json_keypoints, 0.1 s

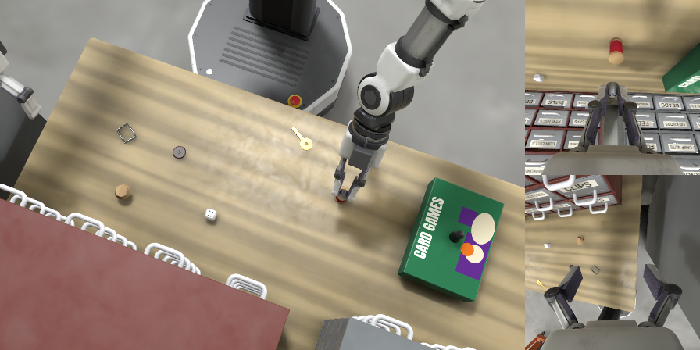R 695 -234 195, 28 27 -92, 3 -96 -27, 96. L 602 360 104, 55 1 -83, -1 100 0, 16. Camera 884 300 1087, -25 -9 -96, -35 94 0
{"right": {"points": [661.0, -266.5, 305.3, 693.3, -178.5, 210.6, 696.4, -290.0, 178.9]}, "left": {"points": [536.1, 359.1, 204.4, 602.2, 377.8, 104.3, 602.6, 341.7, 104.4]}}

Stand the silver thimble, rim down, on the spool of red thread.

{"right": {"points": [661.2, -266.3, 304.9, 693.7, -178.3, 210.2, 696.7, -289.9, 178.6]}, "left": {"points": [522.1, 360.3, 195.7, 585.6, 378.8, 94.4, 587.0, 347.9, 94.4]}}
